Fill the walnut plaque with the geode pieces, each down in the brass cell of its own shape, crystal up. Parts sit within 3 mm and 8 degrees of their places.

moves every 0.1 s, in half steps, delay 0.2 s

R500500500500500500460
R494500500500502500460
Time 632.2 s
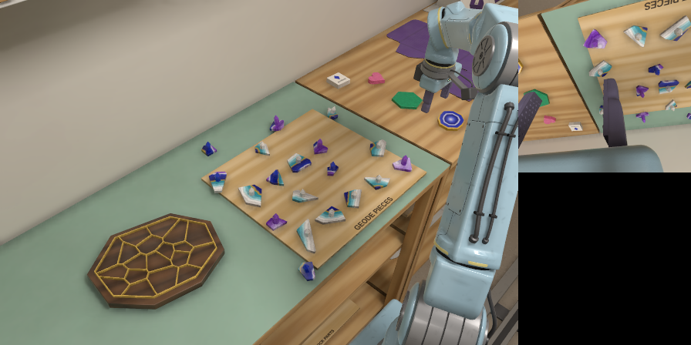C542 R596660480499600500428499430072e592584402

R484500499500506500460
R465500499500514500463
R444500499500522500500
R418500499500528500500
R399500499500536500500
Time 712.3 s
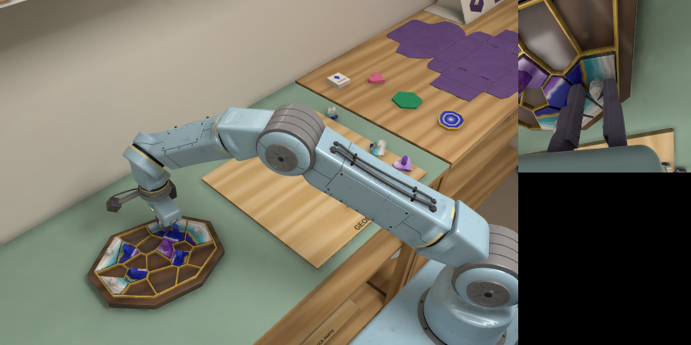C542 R444709437499600499442500581018e514624409

hold
R499486502
R499472502
R499460502
R501452503500498500500
R509454511500490500500e517478512
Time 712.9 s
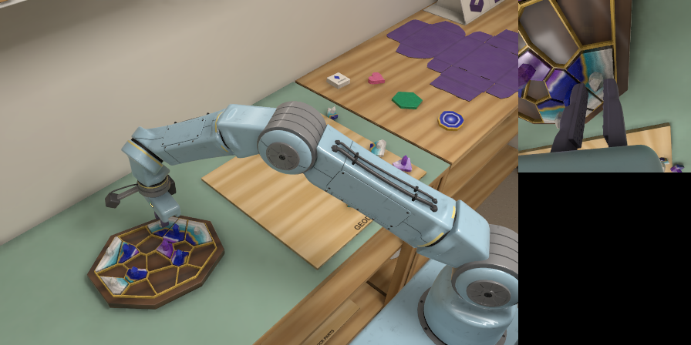C542 R444705437499600499442500581018e515623409

R521464526501480498506
R536482545501464498500
R550494560500450500500
R563500577500440500500
R572500588503430499500
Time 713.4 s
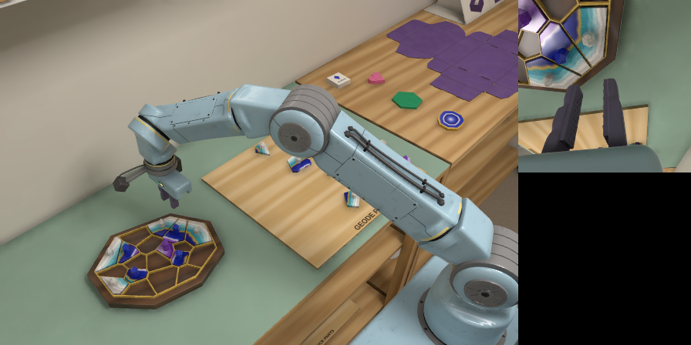C542 R451696446499600499422500563024e522616416

R577500592503424499500
R576500592501424498500
R579500595501424498500
R576500592500426500500
R577502594501424498500
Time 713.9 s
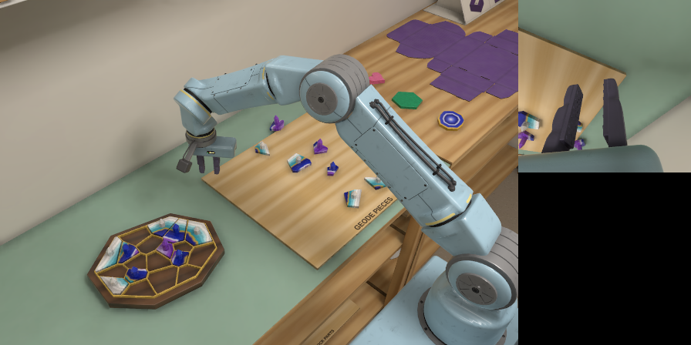C542 R469696469500600500400500506024e533612429

R577506592501424498500e559510563
R576514590501424498500
R576520590502428501500
R561524577500438500500
R549522562501450498500
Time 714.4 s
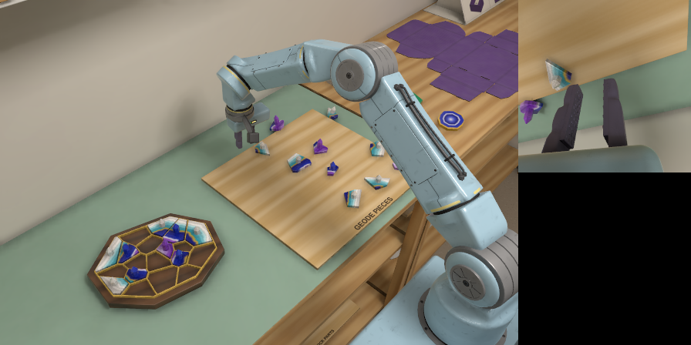C542 R491698494500600500421500439024e549613446

R533518542501466498500
R522512524502478501500
R510506509
R503502503500498500500
hold
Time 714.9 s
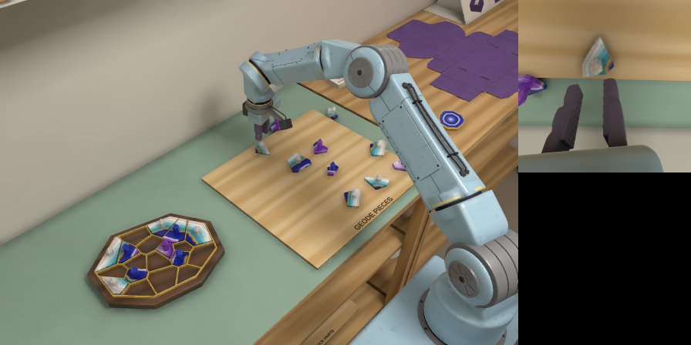C542 R501702506500600501448500415024e557619455

hold
R501508498
R501518498
R501526498498502499500
R500530500
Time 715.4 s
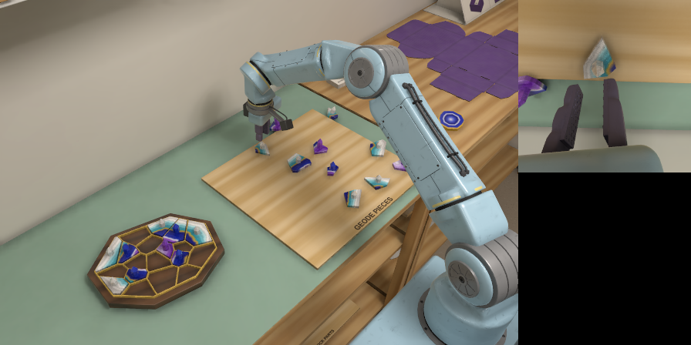C542 R501704506500600501448500415024e557619455

R500528500500500500500
R500524500
R500516500
R499510502500500500483
R501504503
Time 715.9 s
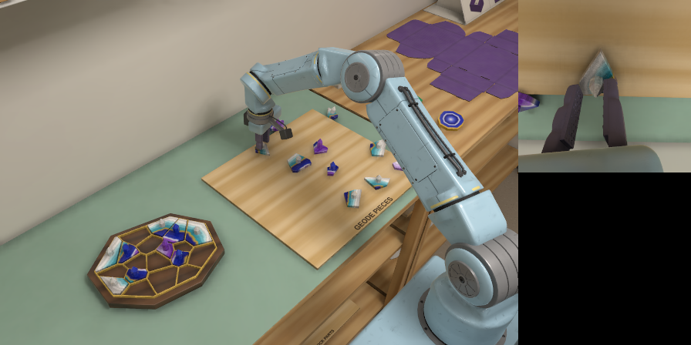C542 R501711506500600500447500415024e556623457

hold
hold
hold
R500488500
R500472500
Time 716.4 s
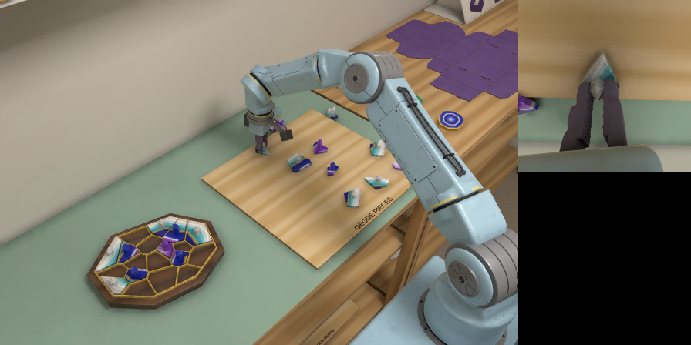C542 R501712507500600500447500415012e556624457

R497454495500502500500
R494444486500506500500
R488440467500512500500
R481442448500518500500e502452467
R470458423500524500500
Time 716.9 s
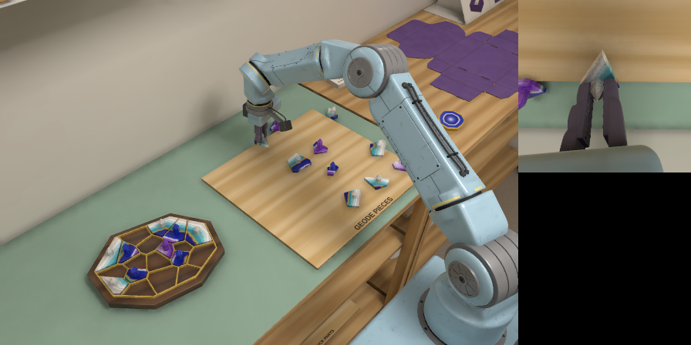C542 R500701504500600500444500417012e557619455

R463476406498530499500
R457490392498536499500
R457498387500540500500
R457500387500538500500
R455500385498538499500
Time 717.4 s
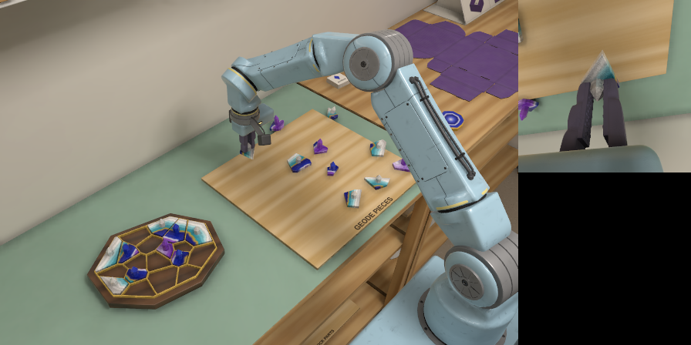C542 R491693480500600500424500436012e553606442

R455500385498540499500
R457500387500540500500
R457500387500538500500
R455498387500538500500e468490441
R456500389500538500500
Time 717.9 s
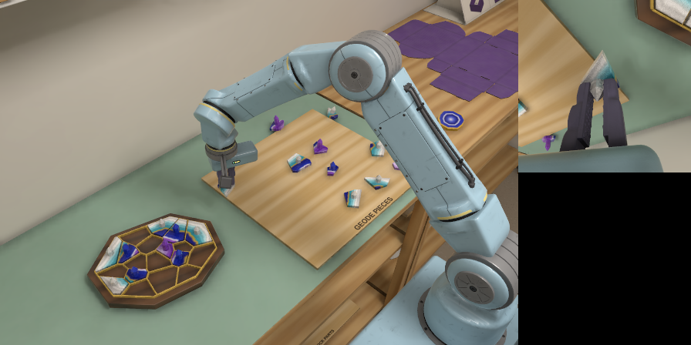C542 R479693449500600500405500468012e544598425

R455500387498540499500
R456502389498538499500
R458504394500536500500
R466510411500530500500
R471514426500526500500
